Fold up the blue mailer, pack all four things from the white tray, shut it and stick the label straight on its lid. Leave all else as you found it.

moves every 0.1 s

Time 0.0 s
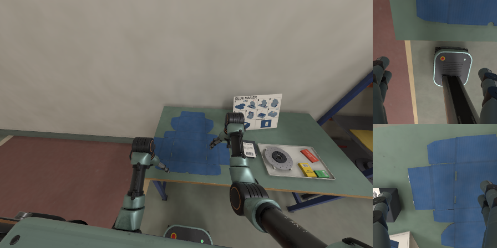C546 R560659353500600500401500510126t500425646i512574647m488574647e557616275 L461664319500600500599500490126t500575645i512426647m488426647e457632244 E507547

R500499499 L500499499
E490500
E466499
E432499
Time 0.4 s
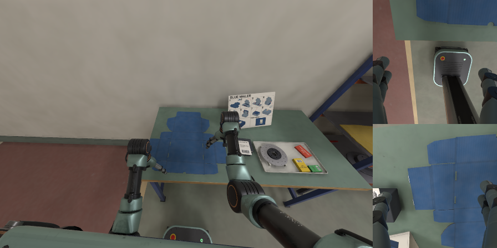C546 R551659357500600500400500503126t500425646i512574647m488574647e553616278 L455664316500600500600500497126t500575645i512426647m488426647e456632240 E502546

E400498
E378498
E373498
E386498
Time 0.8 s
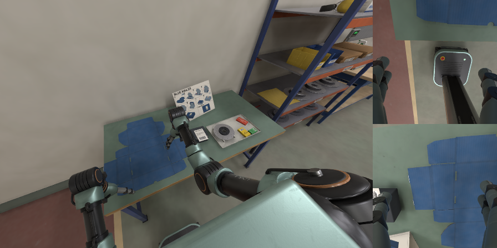C546 R484660362500600500411500454126t500425646i512574647m488574647e523616295 L419665280500600500589500546126t500575645i512426647m488426647e457632215 E473546

E414499
E450499
hold
hold
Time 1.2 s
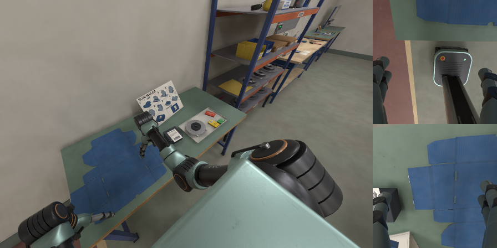C545 R454660353500600500424500435126t500425646i512574647m488574647e508617297 L410665259500600500576500565126t500575645i512426647m488426647e461632204 E460546

hold
hold
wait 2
R509503504501515504500t500506500i500494500m500494500 L482494503512504507500t500494500i500506500m500506500
R517507509502530507500t500512500i500488500m500488500 L466487507525508513500t500488500i500512500m500512500
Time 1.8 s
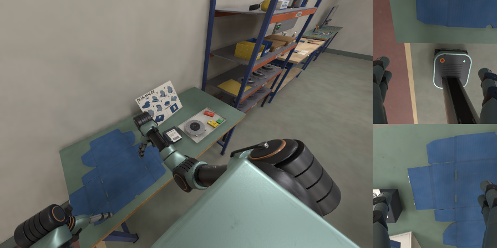C545 R454660354498600500419499441126t500426646i512572647m488572647e510618297 L407664259496600506577499564126t500574646i512427647m488427647e459632199 E460546

R520507510502535508500t500511500i500489500m500489500 L470476510531511512500t500488500i500512500m500512500
R519505509502535509500t500509499i500490499m500490499 L483466513532512509500t500490500i500511500m500511500
R520504509501536509500t500507500i500489500m500489500 L499457515532513504500t500493500i500511500m500511500
R521503509500536510500t500506500i500489500m500489500 L512454515529514500500t500495500i500511500m500511500
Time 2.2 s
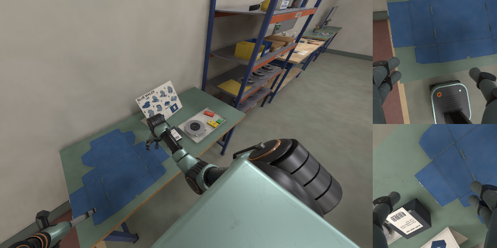C545 R462663359487599507401488490101t500440646i512558647m488558647e521623297 L398651266488586550588486546101t500560646i512442647m488442647e443628172 E460546

R520501508500535511500t500506500i500495500m500495500 L513469510518509499500t500495500i500510500m500510500
R520500506499535512500t500506500i500496500m500496500 L507487504508504499500t500494500i500504500m500504500
R519498504497534512500t500507500i500496500m500496500 Lt500492500i500503500m500503500
R519496502496534512500t500499500i500497500m500497500 Lt500501500i500503500m500503500
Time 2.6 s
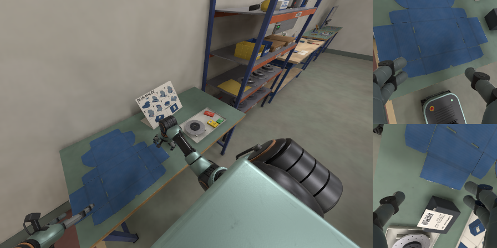C545 R470663362476596514413472540087t500447646i512551647m488551647e534628296 L401643269494577564591478535085t500553646i512451647m488451647e436623162 E460546

R517493500495534514500t500507501i500490500m500490500 L501499500t500493501i500510500m500510500
R516491498494534515500t500503500i500499500m500499500 Lt500497500i500501500m500501500
R515490495493533515500t500503500i500498500m500498500 Lt500492500i500504500m500504500
R514488492491532516500t500500499i500503500m500503500 Lt500500499i500496500m500496500
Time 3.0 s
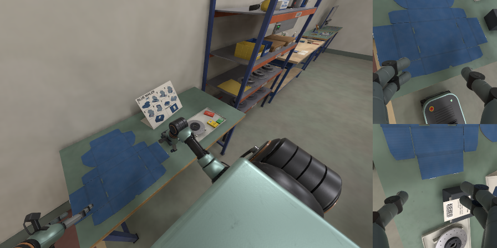C545 R476660362465591521451463579078t500451646i512546647m488546647e549630294 L401643269494577564591478535076t500548646i512455647m488455647e436623162 E460546

R512487489489530516500 Lt500501499
R511486486487530517500
R509484482486530517500
R508483479484528517500
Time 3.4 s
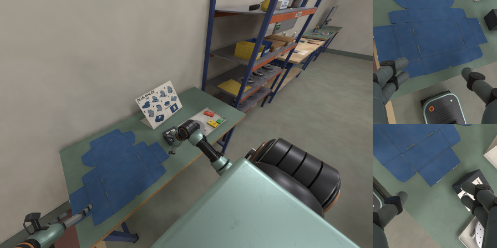C545 R481654356454586523499474596080t500451645i512547647m488547647e564629291 L401643269494577564591478535079t500549645i512453647m488453647e436623162 E460546

R506482476482527517500
R505481472479526517500
R504480468477525516500
R503482469478521514500
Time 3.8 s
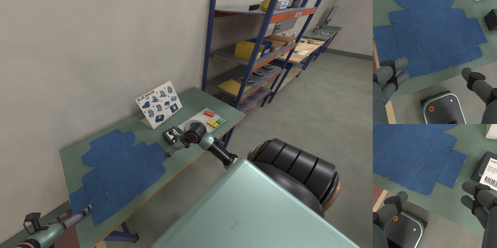C545 R482646345442579519539507592080t500451645i512548647m488548647e578625290 L401643269494577564591478535079t500549645i512453647m488453647e436623163 E460546

R501488479486513509500
R500495492495505504500
R500499499
hold
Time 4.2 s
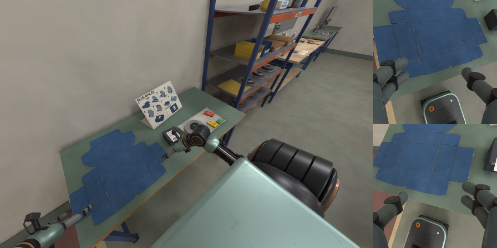C545 R482643339437576516549522585080t500451645i512548647m488548647e583622290 L401643269494577564591478535079t500549645i512453647m488453647e436623163 E460546

hold
hold
R502499499 L502498498
hold
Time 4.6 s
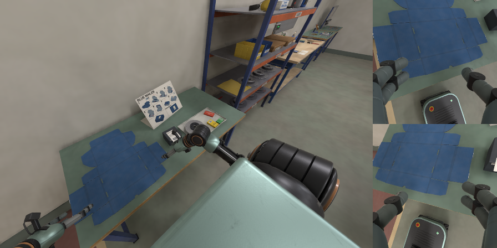C545 R483643339437576516548522585080t500451645i512548647m488548647e584622290 L401643269494577564591478535079t500549645i512453647m488453647e436623163 E460546

hold
R501499499 L501499499
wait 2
B504502501
B514509505
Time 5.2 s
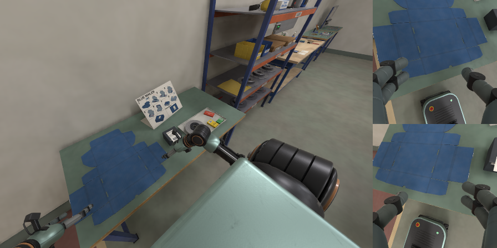C545 R483643339437576516548522585080t500451645i512548647m488548647e583622290 L401643269494576564591478535079t500549645i512453647m488453647e435623163 E460546

B525517509
B530520510
B526517509
B515510506
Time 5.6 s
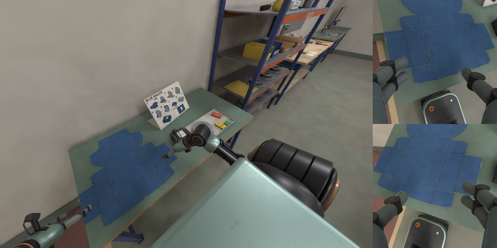C545 R483643339438577516548522585080t500451645i512548647m488548647e585622290 L402643269494577564591478535079t500549645i512453647m488453647e437623162 E460546

hold
R512496496500500501500
hold
hold
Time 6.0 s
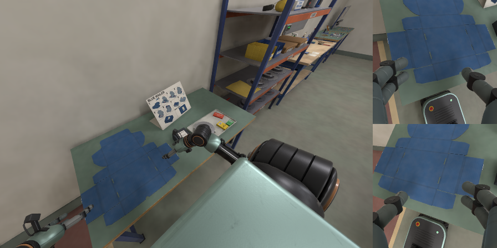C545 R483643339438576516548522585080t500451645i512548647m488548647e585621290 L402642268494576564591478535079t500549645i512453647m488453647e436623162 E460546

hold
hold
hold
hold
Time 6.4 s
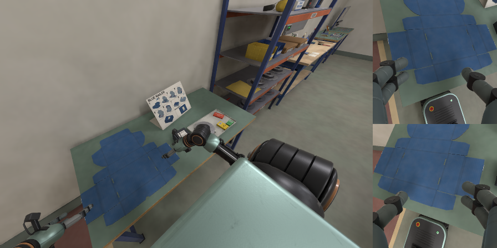C545 R483643339438577516549522585080t500451645i512548647m488548647e585622290 L402643269494577564591478535079t500549645i512453647m488453647e437623162 E460546

hold
R503499499
R500503500e498504500 L500503500e500504502
R499509500e499511500 L498510500e500511502
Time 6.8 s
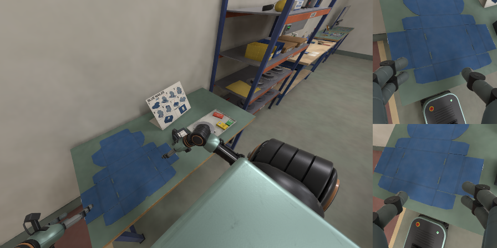C545 R482643340438576516548522585080t500451645i512548647m488548647e583622290 L401643269494576564591478535079t500549645i512453647m488453647e435623163 E460546

R499517500e500517500 L499517500e500517500
R500523499e499521498 L500523499e502521500
R501526499e499523496 L502526499e504523500
R502524499e500522497 L502524499e503523500
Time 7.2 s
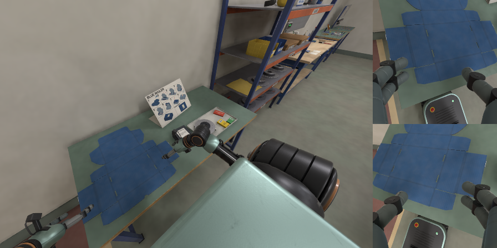C545 R483645340438577516548522585080t500451645i512548647m488548647e583622289 L401644269494577564591478535079t500549645i512453647m488453647e437623163 E460546

R501519499e500521500 L501519499e500521500
R500518499e500521501 L500519499e499521500
R500519499e500521501 L500519500e499521500
R501520499e500521500 L501520499e500521500
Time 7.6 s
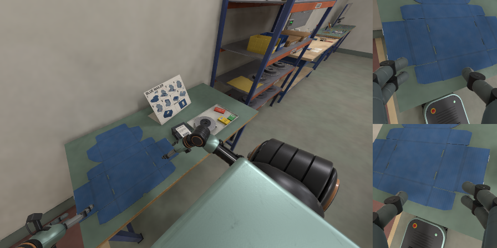C545 R483644340438577516548522585080t500451645i512548647m488548647e583622289 L401644269494577564591478535079t500549645i512453647m488453647e437623163 E460546

R501517499e501520502 L501517499e498520500
R501510499e501516505 L501510499e495516500
hold
hold
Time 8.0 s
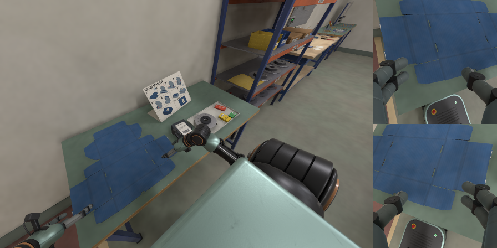C545 R483642339438577516549522585080t500451645i512548647m488548647e584622291 L401642269494577564591478535079t500549645i512453647m488453647e435623162 E460546

hold
hold
hold
E505501
E526504
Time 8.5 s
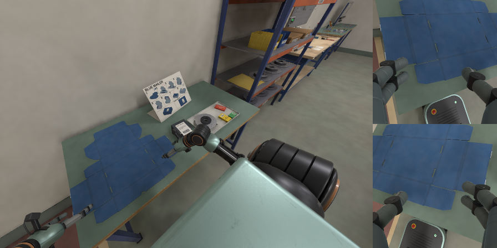C545 R483643340438577516549522584080t500451645i512548647m488548647e584622290 L401643269494577564591478535079t500549645i512453647m488453647e435623163 E460546

E557509
E590513
E612516
E617517
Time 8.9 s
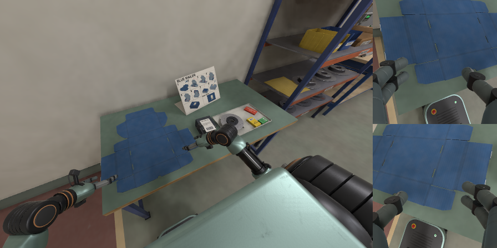C548 R519642342446577535573522565080t500451645i512548647m488548647e599621264 L419642300514577563597478505079t500549645i512453647m488453647e418622189 E478548

E602515
E571510
hold
hold
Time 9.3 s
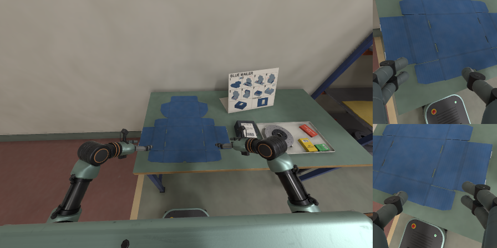C551 R557641331462577551591522535080t500451645i512548647m488548647e605620229 L450641327535577554593478470079t500549645i512453647m488453647e409621223 E499551

hold
hold
hold
hold
R501501502 L499501502
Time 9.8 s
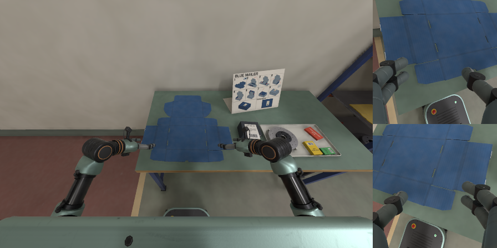C551 R559641330462577552592522534080t500451645i512548647m488548647e605620228 L451641329536577553592478469079t500549645i512453647m488453647e409621225 E500552

R508509517501500498500 L492510519501500502500
R515518534501499496500 L486519537502501504500
R515523543501498495500 L486524547501502504500
R513525546501498496500 L489526550501503505500
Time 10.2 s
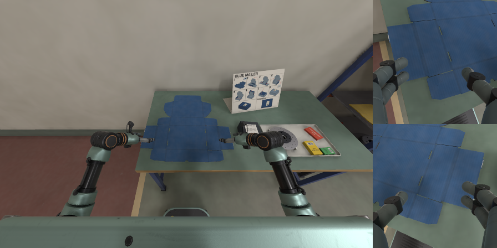C551 R564647343465578552592517535080t500451645i512548647m488548647e599624237 L446648342534577554593482467079t500549645i512453647m488453647e415624235 E500552

R508525545501496496500 L496527549501505505500
R502524544501494496500 L504526547500507504500
R492523543500491496500 L515524546500510504500
R483522542499489497500 L524521544500513503500
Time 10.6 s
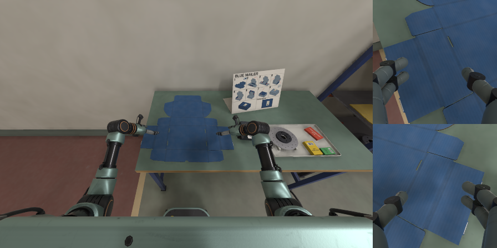C551 R563660364464580548588512546080t500451645i512548647m488548647e587625255 L449661365536580549588488455079t500549645i512453647m488453647e428626255 E500552

R474519539499487497500 L533517539500515503500
R469515534500486498500 L538512533500515503500
R479508519500491498500 L526505518500510502500
R492501505 L510500504
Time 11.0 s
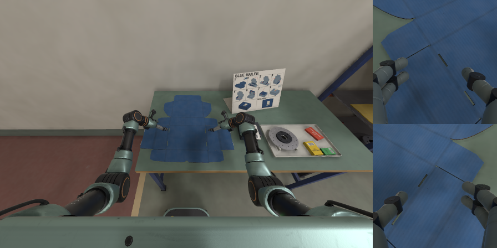C551 R553666375459581541580511559080t500451645i512548647m488548647e575621270 L461666376542581541579490440079t500549645i512453647m488453647e440620271 E500552

hold
R500497496501500500500
hold
hold
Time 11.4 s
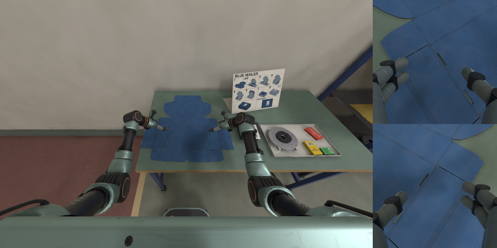C551 R553665375459581542580510559080t500451645i512548647m488548647e575622271 L461665376542581541579490440079t500549645i512453647m488453647e440621272 E500552

R500500501
L499499500
L499499501
hold
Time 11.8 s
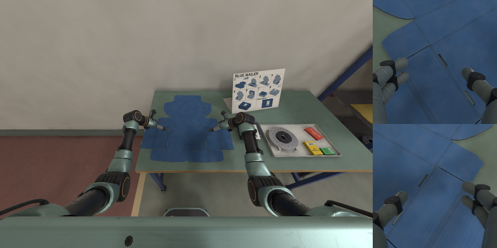C551 R553665375459581542580510559080t500451645i512548647m488548647e575622271 L461665377542581541579490440079t500549645i512453647m488453647e440620273 E500552

hold
hold
R498513501 L497512500
R495525502 L495525500
R494527502 L495527501
